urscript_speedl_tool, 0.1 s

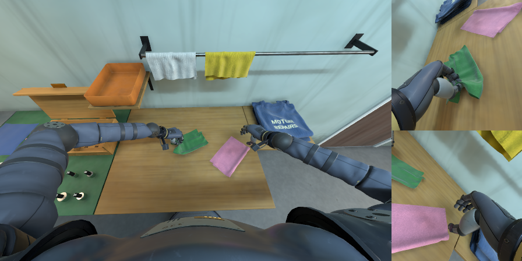R 276 611 385, -7 98 18, -33 -19 93, 45, tips 15 17 124, 21 77 126, 4 77 125, -12 77 122, -27 79 110. L -109 693 400, 0 100 0, -85 0 -53, 0, tips 16 -42 122, 21 -57 125, 5 -55 125, -12 -53 122, -28 -54 109. Base. Head -3 55. Camera 1553, 0 81 58, 100 0 0

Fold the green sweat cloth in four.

speedl(in_tool([0.000, 0.000, 0.000, 0.00, 0.00, 0.00]), a=5) # right
rq_move(133) # right
set_thumb([0.000, 0.000, 0.000]) # right
set_index([0.000, 0.000, 0.000]) # right
set_middle([0.000, 0.000, 0.000]) # right
set_ring([0.000, 0.000, 0.000]) # right
set_little([0.000, 0.000, 0.000]) # right
speedl(in_tool([0.001, -0.065, -0.051, -0.13, 0.01, 0.00]), a=5) # left
rq_move(255) # left
set_thumb([-0.001, -0.009, 0.003]) # left
set_index([0.000, 0.000, 0.000]) # left
set_middle([0.000, 0.000, 0.000]) # left
set_ring([0.000, 0.000, 0.000]) # left
set_little([0.000, 0.000, 0.000]) # left
set_base([0.000, 0.000, 0.00])
set_head([0.00, 0.00])
